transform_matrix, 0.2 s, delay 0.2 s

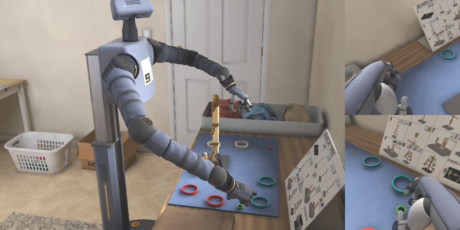R 575 -316 50, -12 46 -88, 97 24 0, 20, tips 17 22 106, 17 72 108, 6 44 74, -10 40 66, -21 39 59. L 531 185 221, -2 -29 -96, -100 10 0, 22, tips 16 -21 106, 17 -73 107, 6 -44 74, -10 -40 66, -21 -39 60. Base. Camera 655 -1616 892, -24 91 -35, 97 24 -4
right matrix: -0.211 0.970 -0.116 0.575 0.856 0.241 0.456 -0.316 0.471 -0.003 -0.882 0.050; gripper: 0.020; thumb: 0.017 0.022 0.106; index: 0.017 0.072 0.108; middle: 0.006 0.044 0.074; ring: -0.010 0.040 0.066; little: -0.021 0.039 0.059
left matrix: -0.096 -0.995 -0.025 0.531 -0.952 0.099 -0.291 0.185 0.292 -0.004 -0.956 0.221; gripper: 0.022; thumb: 0.016 -0.021 0.106; index: 0.017 -0.073 0.107; middle: 0.006 -0.044 0.074; ring: -0.010 -0.040 0.066; little: -0.021 -0.039 0.060
base: 0.000 0.000 0.000

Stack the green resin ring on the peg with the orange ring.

right matrix: -0.211 0.970 -0.116 0.575 0.856 0.241 0.456 -0.315 0.471 -0.003 -0.882 0.026
left index: 0.016 -0.073 0.107; ring: -0.010 -0.040 0.065
